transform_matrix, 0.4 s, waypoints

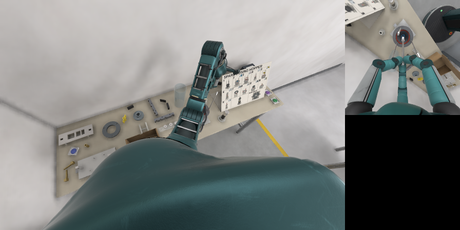R 469 -372 1156, 0 0 -100, -33 95 0, 2, tips 0 -8 152, 9 5 152, -8 5 152. Base. Head -20 62. Camera 91 -22 1700, 44 -16 -88, -34 -94 0
matrix: -0.945 -0.327 0.005 0.469 -0.327 0.945 -0.003 -0.372 -0.004 -0.004 -1.000 1.156; gripper: 0.002; thumb: 0.000 -0.008 0.152; index: 0.009 0.005 0.152; middle: -0.008 0.005 0.152
base: 0.000 0.000 0.000
head: -0.349 1.081

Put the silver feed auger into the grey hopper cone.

matrix: -0.945 -0.327 0.005 0.469 -0.327 0.945 -0.003 -0.370 -0.004 -0.004 -1.000 1.151; gripper: 0.005; thumb: 0.000 0.008 0.143; index: -0.010 -0.006 0.139; middle: 0.012 -0.007 0.138
base: 0.000 0.000 -0.001
